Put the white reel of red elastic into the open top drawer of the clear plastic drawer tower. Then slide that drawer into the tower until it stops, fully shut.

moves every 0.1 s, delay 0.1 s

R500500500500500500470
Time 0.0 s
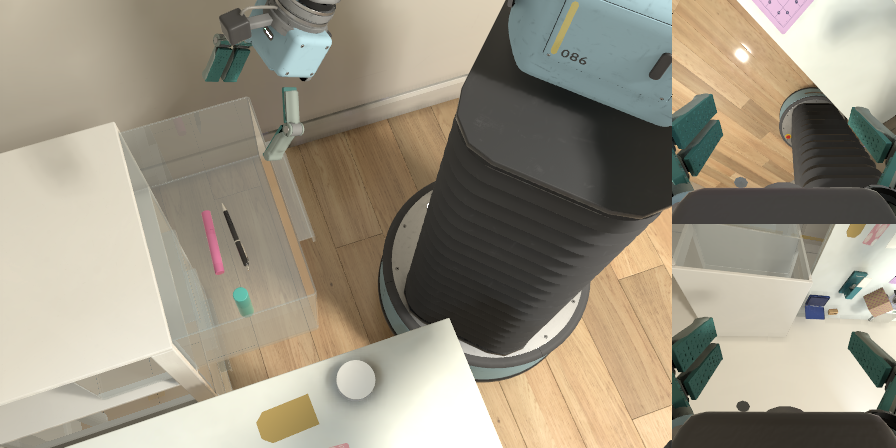C567 R471679359454581464551491414120e490609435 L576720249500600500410500544120e601681300

R501504498497501496500
R502510495493504491500
R502515493491506486500
R503519491489507483500
R506523488488508481500
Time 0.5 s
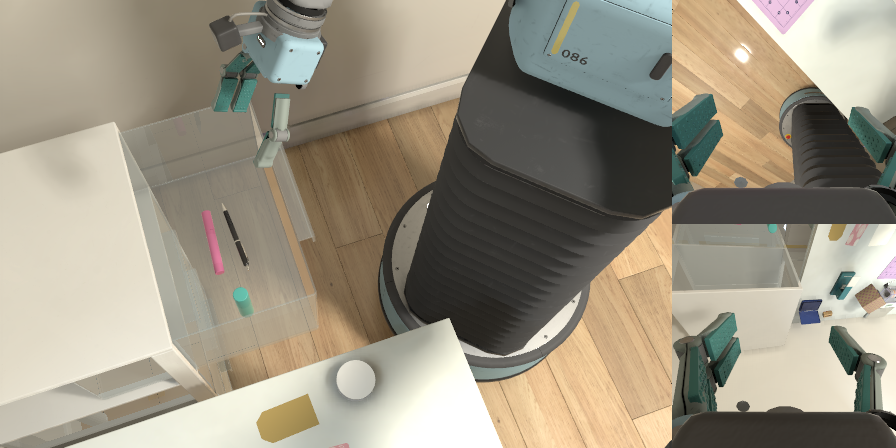C567 R471683356464583458543475413090e483619438 L576720249500600500410500544120e601681300

R508526487489510480500
R510528486490511479500e476577493
R513529484491513479500e485567492
R514531484492514480500e493564486
R515532483493516481500
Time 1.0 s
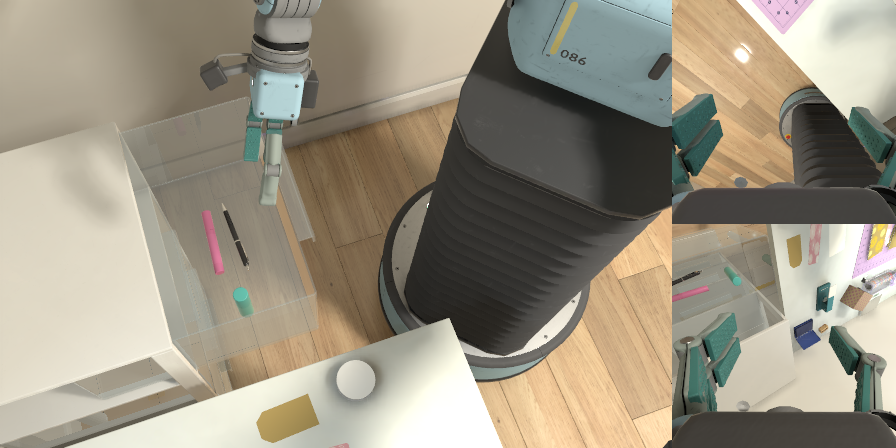C567 R476698348486583446511447416090e469656437 L576720249500600500410500544120e601681300

R516532481494517482500
R516531480495519483500
R515531479495520484500
R515530477496522485500
R516528477497522485500
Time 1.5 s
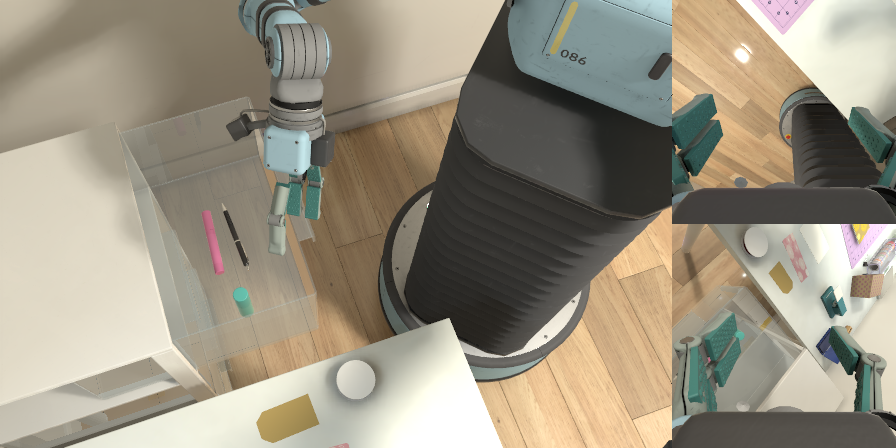C567 R484714338494580440467441426090e475698423 L576720249500600500410500544120e601681300

R517528476497522485500
R519528475498522484500
R521528474499522484500
R523529474499522483500
R523529476499522483500
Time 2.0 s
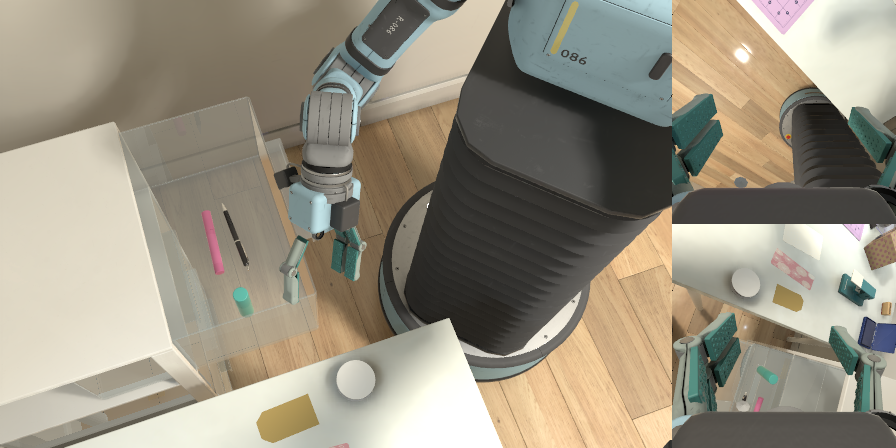C567 R493729324494579439426455449090e502724403 L576720249500600500410500544120e601681300

R521529479500521484500
R518530482499521485500
R514531485499521485500
R511530489498521486500
R509529491498520487500
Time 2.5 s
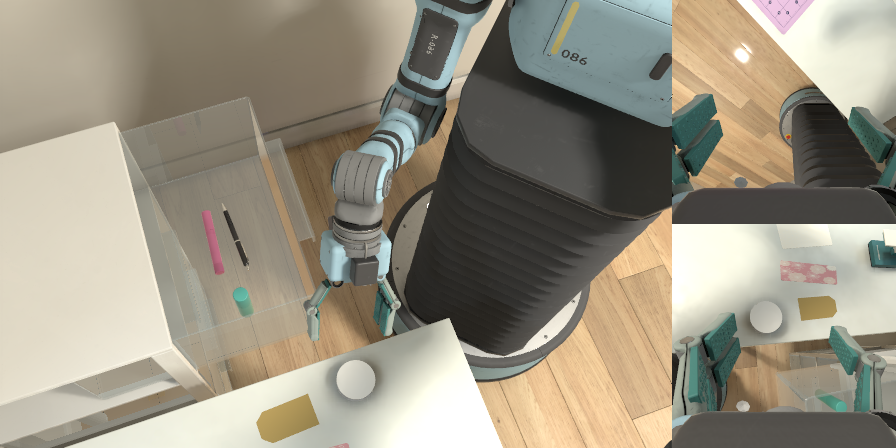C567 R503746313494580440403480483090e527731394 L576720249500600500410500544120e601681300

R507527495498519489500
R506524497498517490500
R505521499498514491500
R503514500498509494500
R501507501499505498500
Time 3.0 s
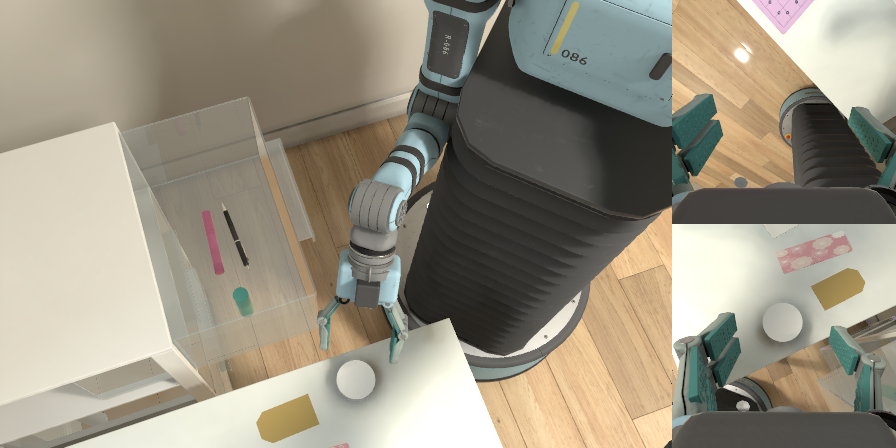C567 R507758311492579440401500513090e537732395 L576720249500600500410500544120e601681300

R499501501
hold
hold
hold
R500512497
R500524493
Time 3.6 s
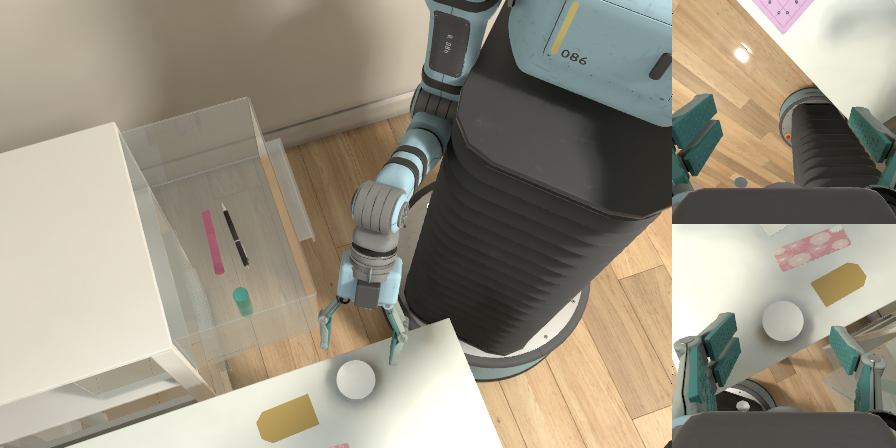C567 R507759311491579439401500515090e538733396 L576720249500600500410500544120e601681300

R500530489
R499531487
R499526486
R499519488
R499511493
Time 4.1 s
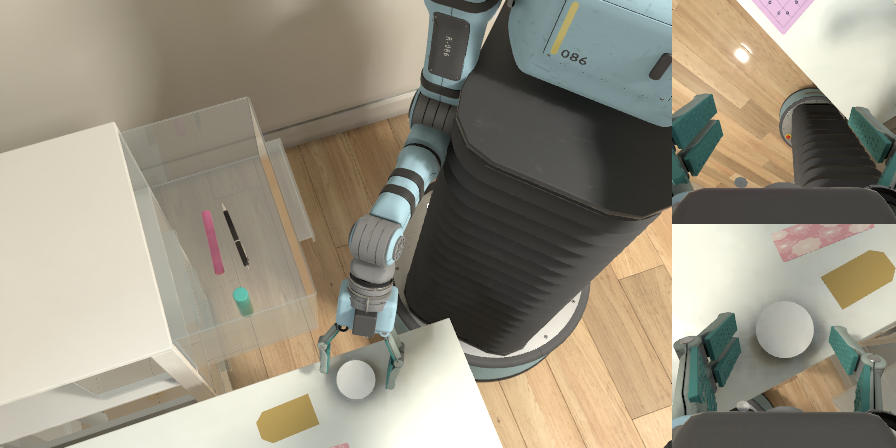C567 R506774304491579439401500515090e538732393 L576720249500600500410500544120e601681300

hold
hold
hold
R500500500500499500460
R500500500500499500460
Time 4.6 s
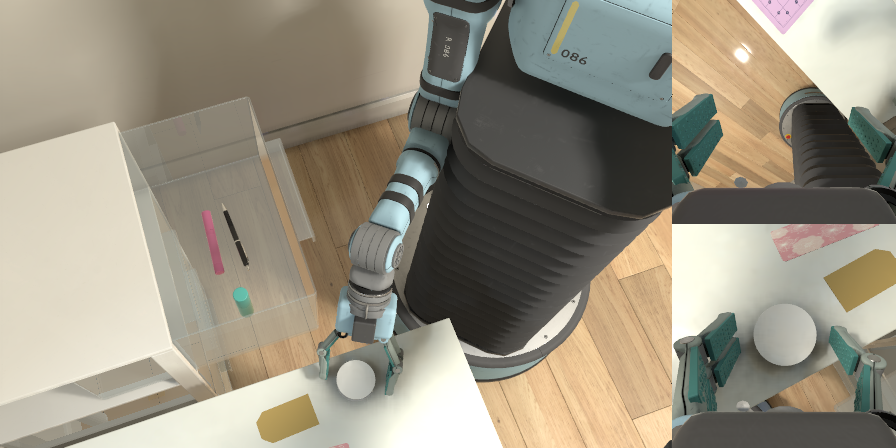C567 R506776303491579439401500515090e537732392 L576720249500600500410500544120e601681300

R500500500500500500460
R500499500500500500460
R500499500500500500460
R500500500500500500490
R500499500500500500490
R500490500500500500490
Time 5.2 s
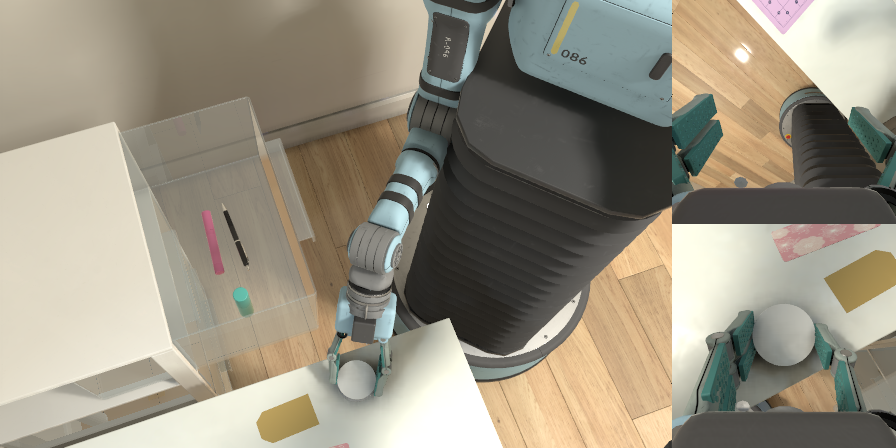C567 R506776303491579439401500514058e537732392 L576720249500600500410500544120e601681300

R500478500500501500500
R499466501500502500500
R499457502500504500500
R498451504500506500500
R496450505500507500500
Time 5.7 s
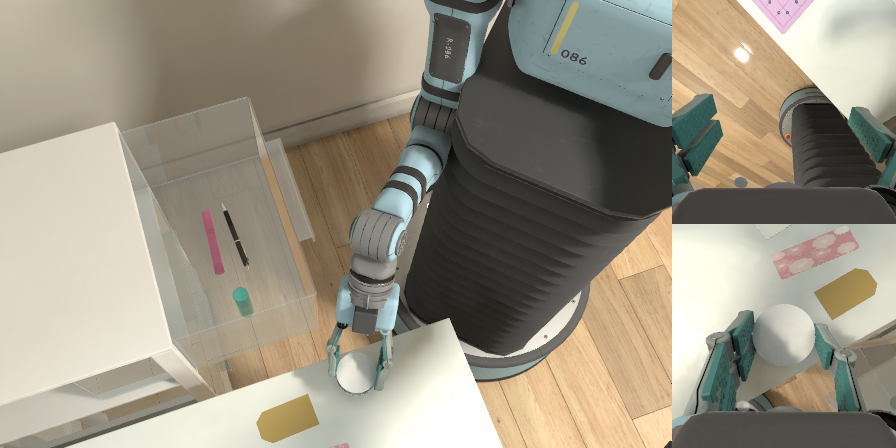C567 R506763304489579439402500517058e538731391 L576720249500600500410500544120e601681300

R488452510500507500500
R479458517500508500500
R469468524500508500500
R463478528500507500500
R459487531501505500500
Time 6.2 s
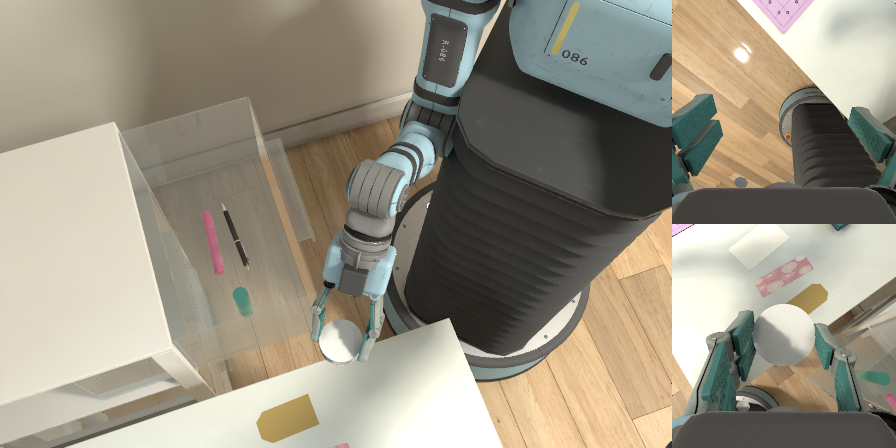C567 R498740311481578441405500530058e531730389 L576720249500600500410500544120e601681300

R456492533501505500500
R456496534500505500500
R457498533500505500500
R457499534500504500500
R458499533500504500500
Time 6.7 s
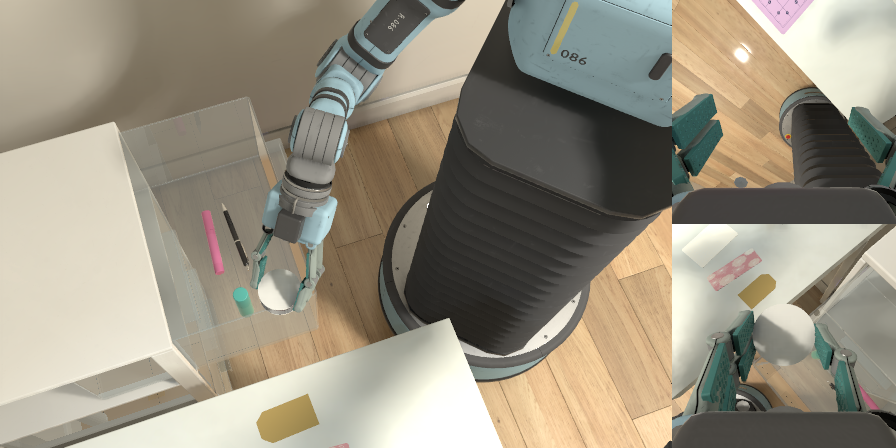C567 R476736328476578443408500539058e500724411 L576720249500600500410500544120e601681300

R459499533500504500500
R460499532501504500500
R466499526501503501500
R474498520500502501500
R486499511
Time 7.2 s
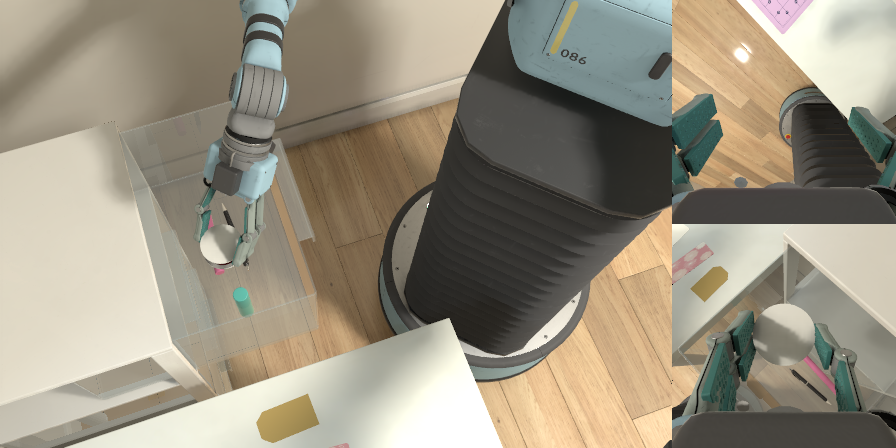C567 R456736344473579445411501545058e478696436 L576720249500600500410500544120e601681300

R496499504
R500499501501501500500
hold
R500500500
R499502500
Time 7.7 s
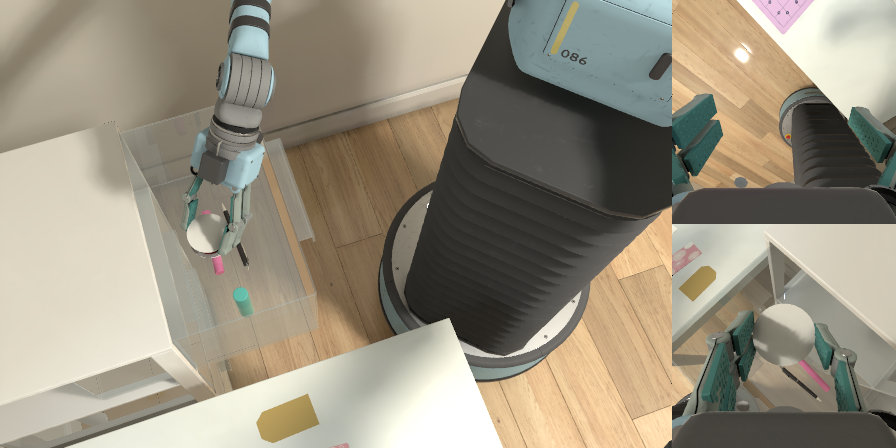C567 R452736347471579445411500546058e475688439 L576720249500600500410500544120e601681300

R495512499
R489524497
R484535496
R481542496
R480546496501501501500
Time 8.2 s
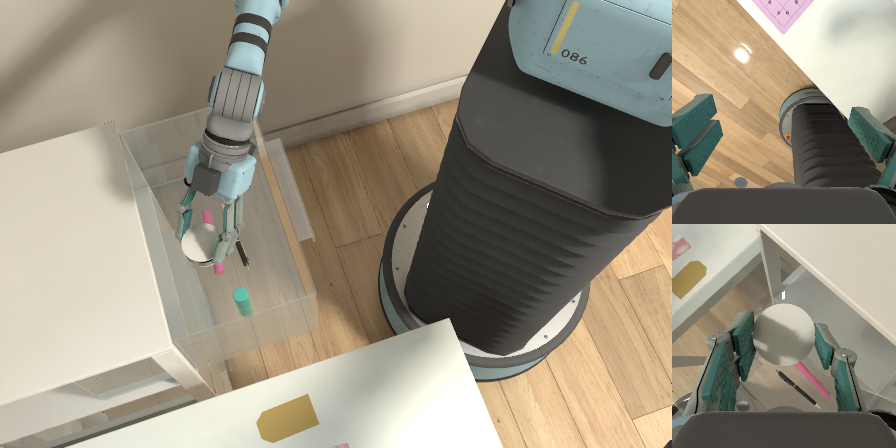C567 R448745346472579445411501546058e480699436 L576720249500600500410500544120e601681300

R480548496
R480547497501501501500
R480546497
R480547497501501501500
R480547497
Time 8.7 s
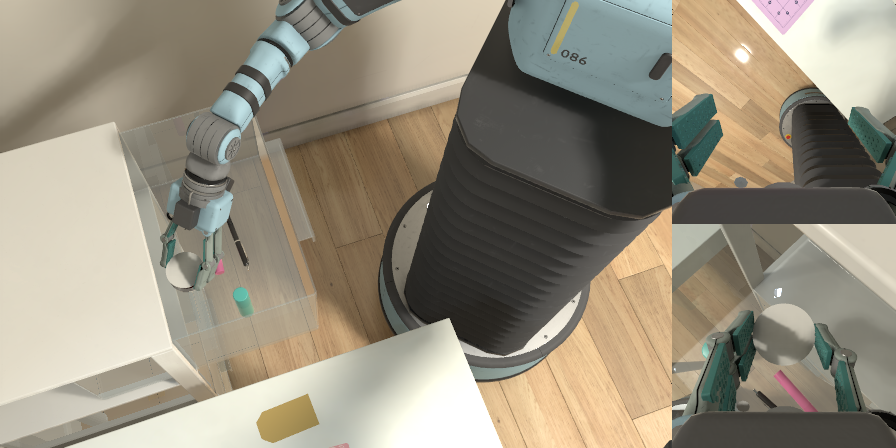C567 R438769344473579446411501546058e489714423 L576720249500600500410500544120e601681300

R483543497502501501500
R488539498
R494531499
R498523501
R499514501
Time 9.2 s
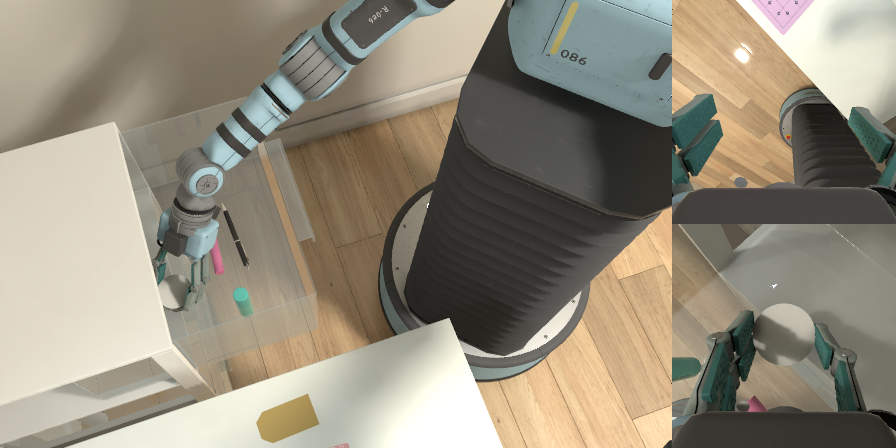C567 R430791343473580446411501546058e490716403 L576720249500600500410500544120e601681300

R500508501
R500504500
hold
hold
hold
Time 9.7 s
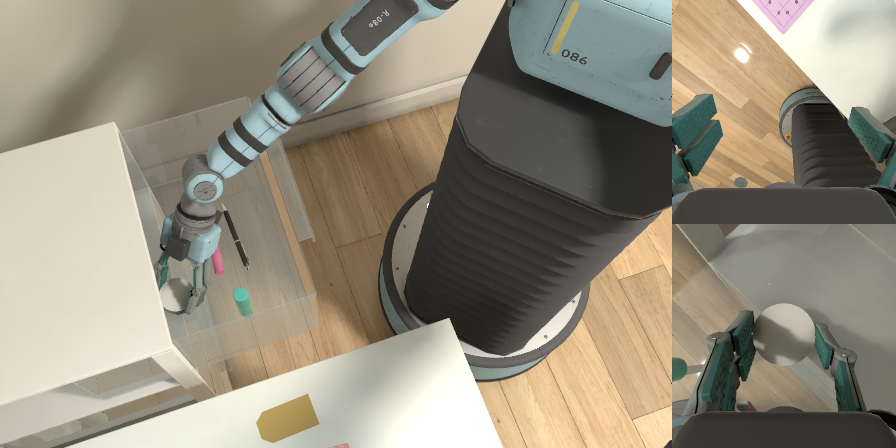C567 R430795343472580447411500546058e489715397 L576720249500600500410500544120e601681300

R500501500500500499520
hold
hold
hold
R500498500
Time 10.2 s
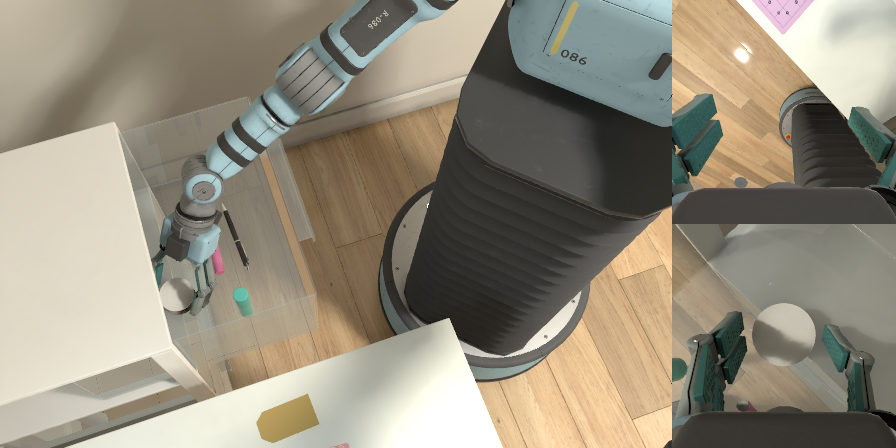C567 R430795343473580447411500546078e489714397 L576720249500600500410500544120e601681300

R500489500
R502478501
R507465502
R513455503
R519449504499499500500
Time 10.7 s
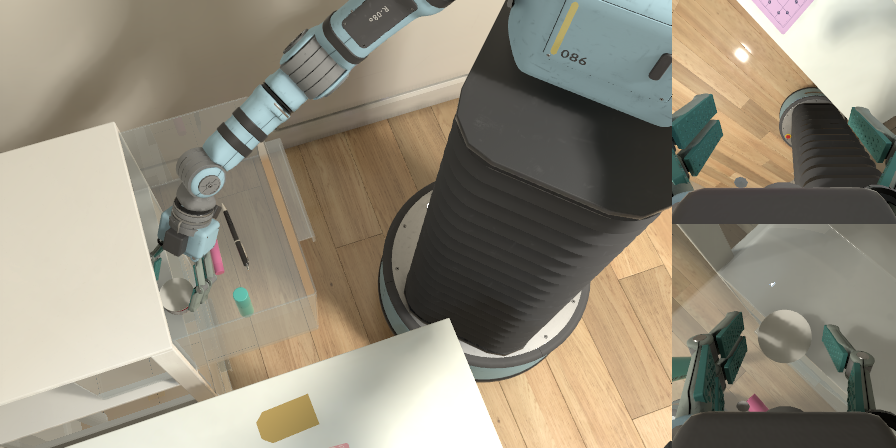C567 R431787343472580448412500547078e491717408 L576720249500600500410500544120e601681300

R522448504
R523447503
R523447503498499499500
R523449504
R523450504
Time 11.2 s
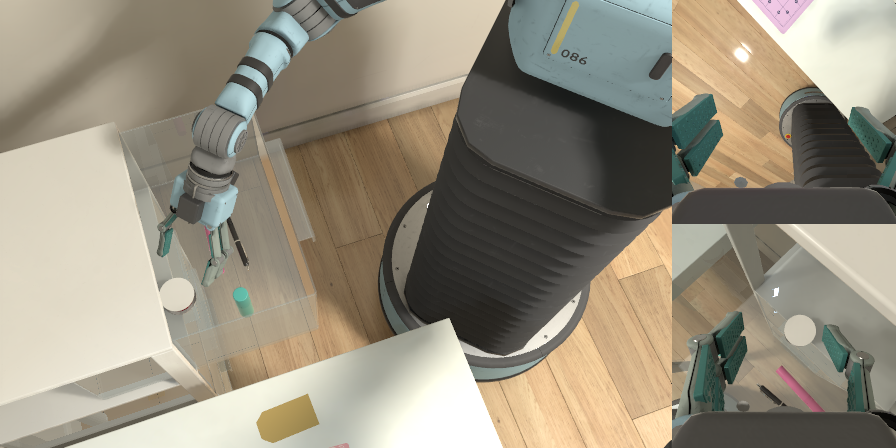C567 R442759345471580447412499547078e486710429 L576720249500600500410500544120e601681300

R520456503499498499500
R516465503
R510480501
R504493500
hold
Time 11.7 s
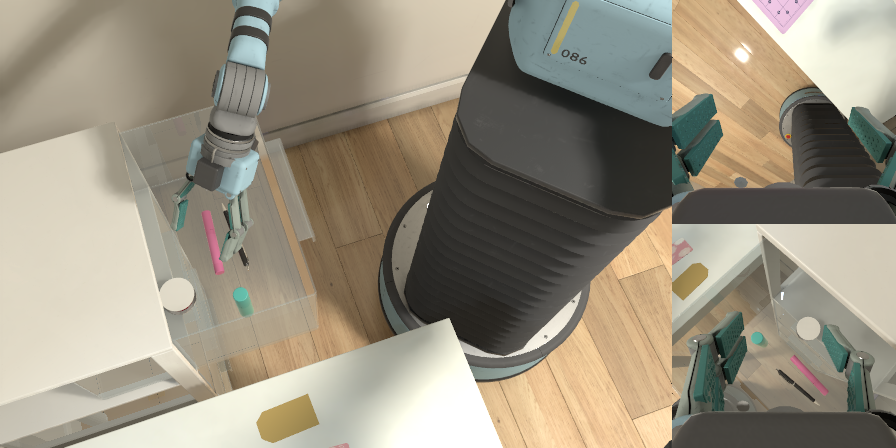C567 R451739347471579446411500546078e478694438 L576720249500600500410500544120e601681300

hold
R515498498501501499460
R532496496502503499460
R546495494502504499460
R553496493503505498460
